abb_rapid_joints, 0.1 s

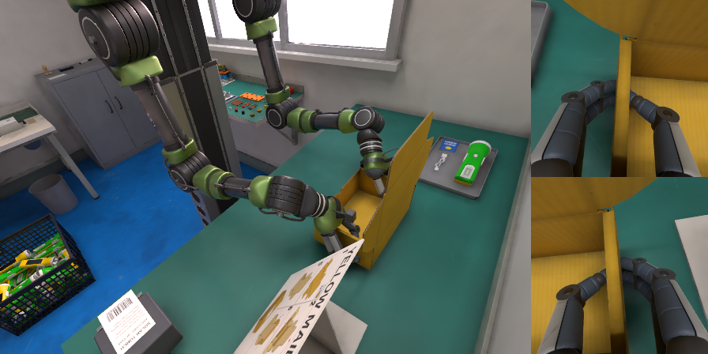R joints -6 4 102 38 -67 80, 630 -111 38, 64 -2 -77, -3 -100 0, 4, tips 0 -13 144, 12 8 146, -12 8 146. L joints -2 5 101 42 -71 74, 636 136 40, 64 -1 -77, -2 -100 0, 4, tips 0 10 144, 12 -11 147, -12 -10 146. Torso joints 585. Base. Camera 761 -479 602, -57 52 -63, 74 66 -12
T_ROB_R: MoveAbsJ [-6.2,4.0,101.9,38.2,-67.2,80.1], vmax, fine, tool0;
T_ROB_R: g_MoveTo 3.5;
T_ROB_R: Set_thumb [0.0,-12.9,143.6];
T_ROB_R: Set_index [11.5,7.6,145.9];
T_ROB_R: Set_middle [-11.5,7.9,145.6];
T_ROB_L: MoveAbsJ [-1.5,4.9,100.8,42.5,-71.2,73.8], vmax, fine, tool0;
T_ROB_L: g_MoveTo 3.6;
T_ROB_L: Set_thumb [0.0,10.1,144.0];
T_ROB_L: Set_index [11.5,-10.6,146.8];
T_ROB_L: Set_middle [-11.5,-10.5,145.7];
Set_torso [585.3];
Set_base [0.0,0.0,0.0];

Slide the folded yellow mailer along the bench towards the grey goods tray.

T_ROB_R: MoveAbsJ [-6.3,3.7,102.3,38.3,-67.2,80.0], vmax, fine, tool0;
T_ROB_R: g_MoveTo 0.0;
T_ROB_R: Set_thumb [0.0,4.9,134.7];
T_ROB_R: Set_index [11.5,-10.1,137.1];
T_ROB_R: Set_middle [-11.5,-8.8,137.7];
T_ROB_L: MoveAbsJ [-1.5,4.7,101.2,42.6,-71.3,73.8], vmax, fine, tool0;
T_ROB_L: g_MoveTo 0.0;
T_ROB_L: Set_thumb [0.0,-9.8,133.3];
T_ROB_L: Set_index [11.5,8.5,138.2];
T_ROB_L: Set_middle [-11.5,5.4,138.5];
Set_base [15.0,-1.6,0.0];
